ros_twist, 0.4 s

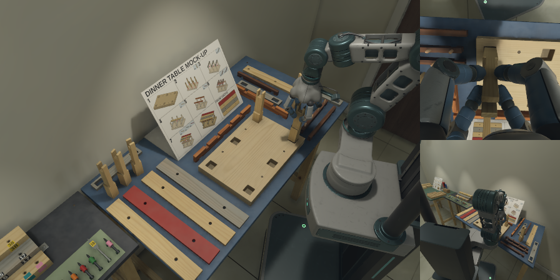R 242 -199 994, 1 0 -100, 93 38 0, 23, tips 0 -21 156, 22 0 156, 0 21 156, -22 0 157. Base. Camera 342 727 1881, 16 -63 -76, -97 -24 0

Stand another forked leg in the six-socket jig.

twist: {linear: {x: 0.000, y: -0.001, z: -0.022}, angular: {x: -0.01, y: 0.01, z: 0.01}}
gripper: {position: 0.008}
thumb: {thumb_x: 0.000, thumb_y: 0.000, thumb_z: 0.000}
index: {index_x: 0.001, index_y: -0.003, index_z: 0.001}
middle: {middle_x: 0.000, middle_y: 0.000, middle_z: 0.002}
ring: {ring_x: 0.000, ring_y: 0.000, ring_z: 0.000}
cmd_vel: {linear: {x: 0.000, y: 0.000}, angular: {z: 0.000}}
